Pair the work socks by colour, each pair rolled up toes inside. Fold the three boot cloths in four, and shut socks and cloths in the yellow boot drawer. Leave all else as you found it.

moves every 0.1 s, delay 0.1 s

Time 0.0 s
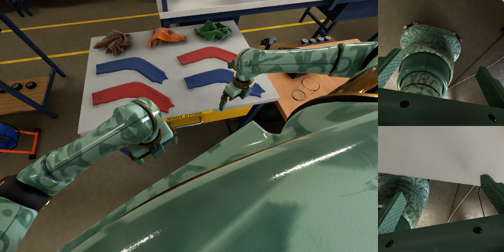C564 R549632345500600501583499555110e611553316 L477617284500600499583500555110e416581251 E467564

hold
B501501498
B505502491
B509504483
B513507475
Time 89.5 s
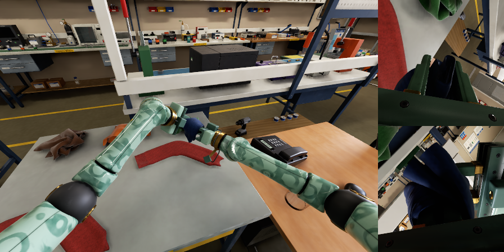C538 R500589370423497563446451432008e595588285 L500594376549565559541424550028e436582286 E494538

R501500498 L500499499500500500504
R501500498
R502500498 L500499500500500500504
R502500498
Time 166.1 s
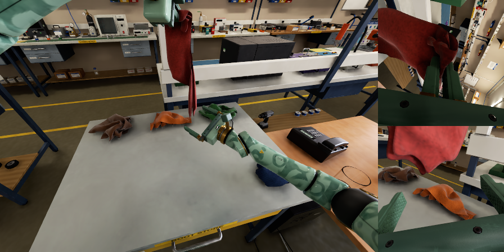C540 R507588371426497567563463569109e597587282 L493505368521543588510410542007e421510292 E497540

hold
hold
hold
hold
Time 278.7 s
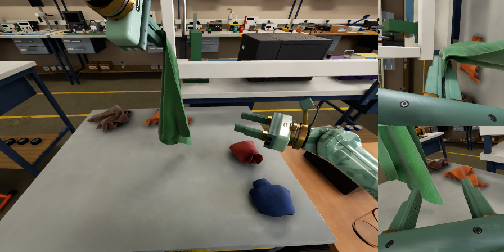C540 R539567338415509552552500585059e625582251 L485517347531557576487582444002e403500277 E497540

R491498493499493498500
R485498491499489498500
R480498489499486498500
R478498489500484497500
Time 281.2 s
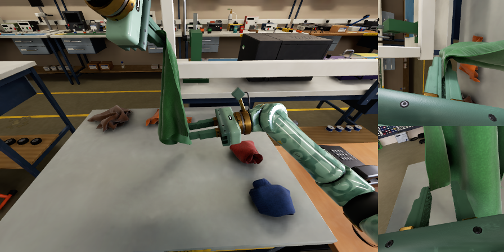C540 R501569327402521498498500600029e601585280 L485517347531557576487582444002e403500277 E497540

R491501499
R494501499
hold
hold
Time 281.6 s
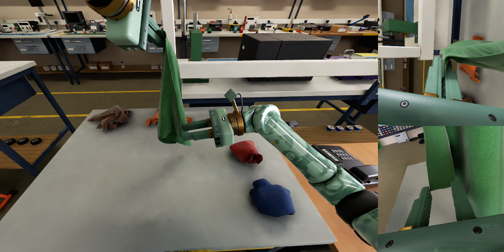C540 R497570327402521498498500600029e598586281 L485517347531557576487582444002e403500277 E497540

hold
hold
hold
hold
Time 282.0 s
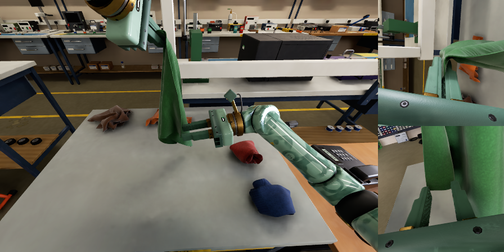C540 R497570327402521498498500600029e598586281 L485517347531557576487582444002e403500277 E497540

hold
hold
hold
hold
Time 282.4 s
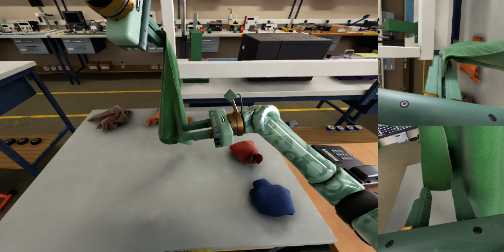C540 R497570327402521498498500600029e598586281 L485517347531557576487582444002e403500277 E497540

hold
hold
hold
hold
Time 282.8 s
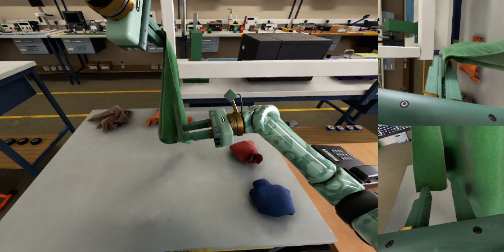C540 R497570327402521498498500600029e598586281 L485517347531557576487582444002e403500277 E497540

hold
hold
R500499499501500500470
hold
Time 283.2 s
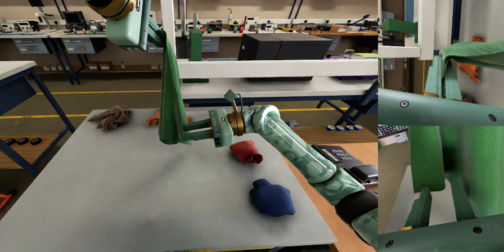C540 R497570327402521498498500600029e598586281 L485517347531557576487582444002e403500277 E497540

R500499500500500500500
hold
hold
R500500499
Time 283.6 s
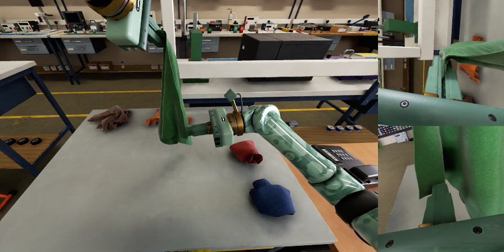C540 R497570327402521498498500600000e598586281 L485517347531557576487582444002e403500277 E497540

hold
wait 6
R504498499
R508497499
R513496500
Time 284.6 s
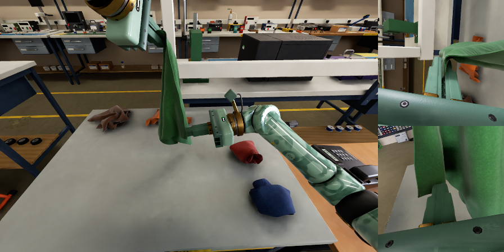C540 R497570327402521498498500600000e599586281 L485517347531557576487582444002e403500277 E497540

R515496500
R513497500
R509497500
hold
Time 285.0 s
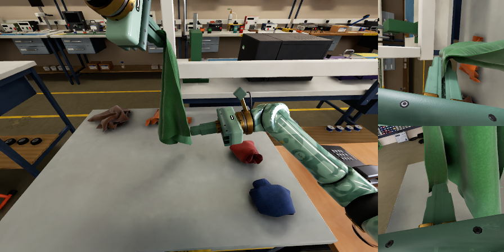C540 R503568327402521498498500600000e602585279 L485517347531557576487582444002e403500277 E497540

hold
R500500499
hold
R500499499500500500540
R501498498501502500540
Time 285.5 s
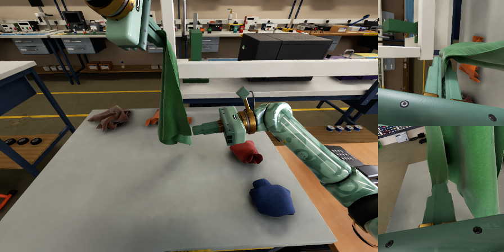C540 R504568327402521498498500600000e603584279 L485517347531557576487582444002e403500277 E497540

R502498497503503500536
R503498495504505499500
R503497494505506499500
R504496494505507499500
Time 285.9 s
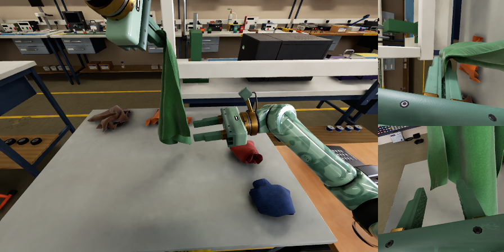C540 R505567326403522505504495600044e606584276 L485517347531557576487582444002e403500277 E497540

R504495494505507499500
R504496493506506499500
R503496493506506499500
R502496495504505499500
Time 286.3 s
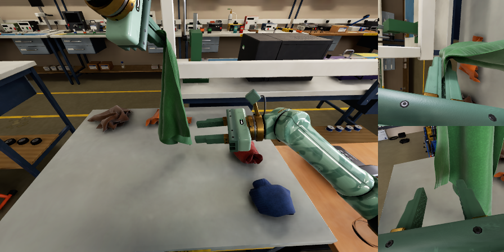C540 R507566324404522515513488598044e610584273 L485517347531557576487582444002e403500277 E497540

R502497496503503500500
hold
R500499499
hold
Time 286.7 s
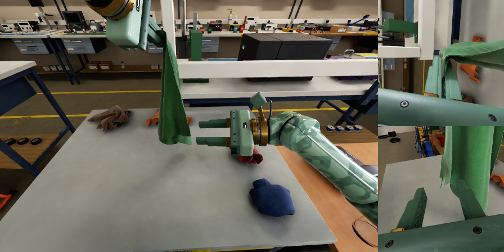C540 R508565322405522521518483597044e612584271 L485517347531557576487582444002e403500277 E497540

hold
R497500500
R494501501500501500500
R491502502
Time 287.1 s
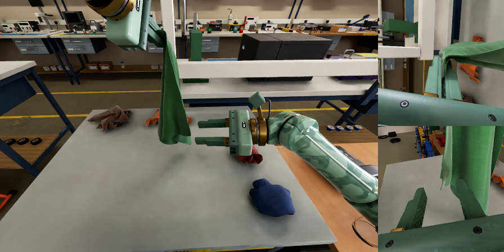C540 R507565322405522521518483597044e611584271 L485517347531557576487582444002e403500277 E497540

R489502502
R488501503
R488502503500500499500
R488503503
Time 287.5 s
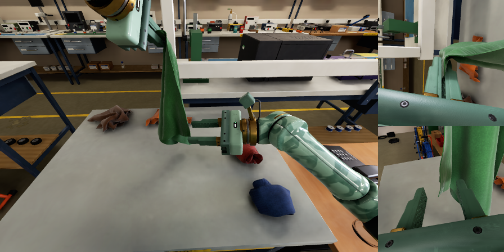C540 R502566324405522522518483597044e608585274 L485517347531557576487582444002e403500277 E497540

R488502503
R490501502
R494501501
R497500500
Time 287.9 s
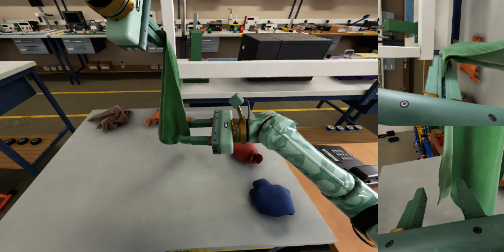C540 R497567325405523522518483597044e603587277 L485517347531557576487582444002e403500277 E497540

hold
hold
hold
R501499500500500500460
R500499500500500500460
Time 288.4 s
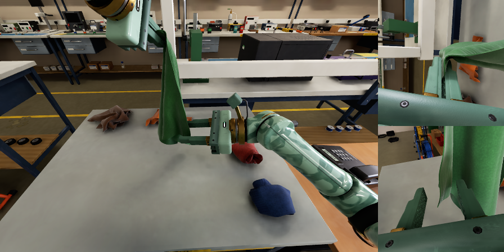C540 R497567325405523522518483597044e603587277 L485517347531557576487582444002e403500277 E497540

R500500499500501500460
R500500499
R500499499500500500500
hold
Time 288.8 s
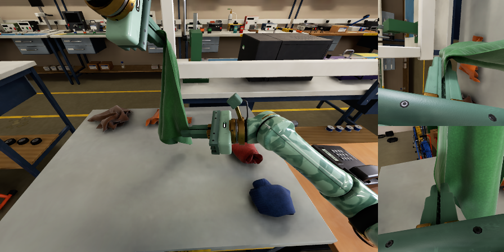C540 R497567325405523522519483597002e603587277 L485517347531557576487582444002e403500277 E497540

hold
hold
hold
hold
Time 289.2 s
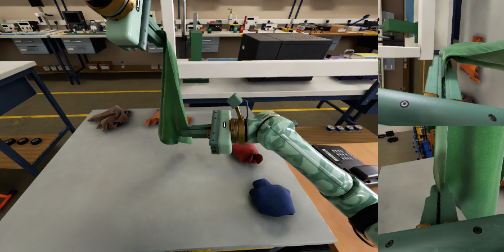C540 R497567325405523522519483597002e603587277 L485517347531557576487582444002e403500277 E497540

hold
hold
hold
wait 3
R502497500501500497500 L499501498499499500500
